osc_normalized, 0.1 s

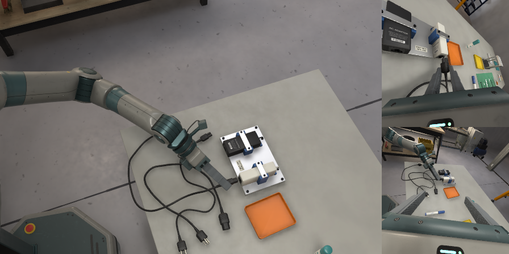R 658 -283 291, 33 75 -57, 94 -28 17, 128. L 724 44 58, 59 -54 -60, 12 -68 72, 25. Camera 532 -347 1199, 10 47 -88, 98 -19 1

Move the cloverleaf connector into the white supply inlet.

[0.000, 0.002, 0.001, 0.000, 0.000, 0.000, -1.00, 0.015, 0.004, -0.014, -0.021, -0.008, 0.006, 1.00]
